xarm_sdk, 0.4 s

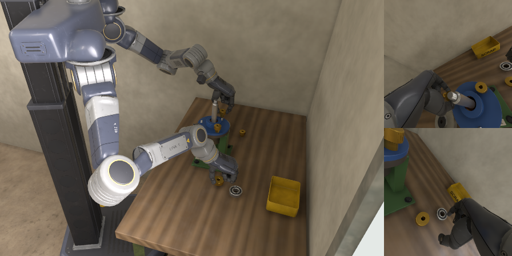R 460 -247 71, 0 -1 -100, 100 0 0, 32, tips 15 14 124, 15 79 125, 6 43 74, -10 40 66, -21 39 59. L 496 -6 202, 0 0 -100, -98 19 0, 10, tips 15 -29 124, 15 -63 125, 7 -45 63, -11 -43 56, -22 -42 51. Base. Camera 248 -970 821, 11 81 -58, 99 -12 2
right.set_servo_cartesian([459.8, -247.4, 71.2, 179.9, 0.4, 90.1])
right.set_gripper_position(283)
right.move_thumb(15.2, 14.3, 124.1)
right.move_index(14.6, 79.3, 125.3)
right.move_middle(5.9, 43.3, 74.1)
right.move_ring(-9.6, 40.1, 65.8)
right.move_little(-21.2, 39.3, 59.4)
left.set_servo_cartesian([496.1, -6.4, 201.8, -179.9, -0.1, -100.8])
left.set_gripper_position(84)
left.move_thumb(15.2, -29.2, 124.1)
left.move_index(15.2, -62.8, 125.5)
left.move_middle(6.7, -44.5, 62.8)
left.move_ring(-10.5, -42.5, 55.7)
left.move_little(-21.8, -41.5, 51.1)
base.move(0.0, 0.0, 0.0)

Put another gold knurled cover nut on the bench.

right.set_servo_cartesian([459.7, -247.6, 71.1, 179.9, 0.4, 90.1])
right.move_thumb(15.3, 14.4, 124.1)
right.move_middle(5.9, 43.3, 74.2)
right.move_ring(-9.6, 40.5, 65.6)
right.move_little(-20.8, 39.3, 58.7)
left.set_servo_cartesian([526.8, 0.6, 206.1, -179.9, -0.1, -98.4])
left.set_gripper_position(0)
left.move_thumb(15.9, -43.5, 120.5)
left.move_index(17.3, -47.7, 120.8)
left.move_middle(6.7, -44.6, 62.8)
left.move_ring(-10.8, -42.9, 55.3)
left.move_little(-21.3, -41.5, 51.1)
base.move(0.0, 0.1, 0.0)
